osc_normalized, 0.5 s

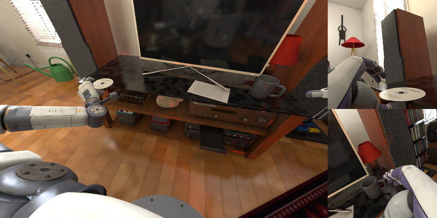R 512 -239 641, 62 59 -51, 73 -67 12, 96, tips 15 -12 123, 21 106 124, 4 106 125, -13 107 122, -28 104 102. L 466 560 467, 76 50 -42, 0 -64 -77, 49, tips 15 -15 125, 24 -79 125, 7 -79 125, -10 -40 66, -22 -39 60. Base. Head 24 43. Camera 126 33 793, 67 29 -68, 40 -92 0

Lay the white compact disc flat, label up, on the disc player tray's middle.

[0.000, 0.000, 0.000, 0.000, 0.000, 0.000, -1.00, 0.000, 0.000, 0.000, 0.000, 0.000, 0.000, 0.000, 0.000, 0.000, 0.000, 0.000, 0.000, 0.000, 0.000, 0.000, 0.024, 0.106, -0.107, 0.546, -0.027, -0.083, -0.03, 0.000, 0.000, 0.000, 0.000, 0.000, 0.000, 0.000, 0.000, 0.000, 0.000, 0.000, 0.000, 0.000, 0.000, 0.000, 0.000, 0.000, 0.000, 0.000, 0.000]
